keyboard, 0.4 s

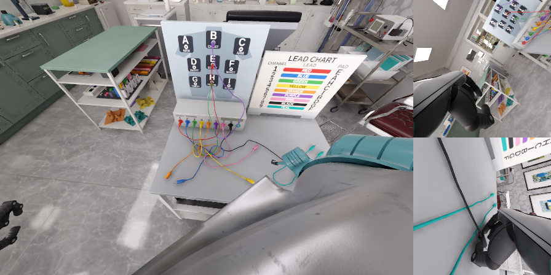R 452 599 241, 36 85 -39, 74 0 67, 12, tips 16 28 106, 18 66 107, 7 44 74. L -488 416 53, -25 83 49, -3 50 -86, 13, tips 18 -27 107, 17 -67 108, 7 -43 74. Base. Head -33 52. Camera 598, 0 79 62, 100 0 0

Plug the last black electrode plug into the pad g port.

R> x6 thumb 0 4 -1 index 0 -5 1 L> x1
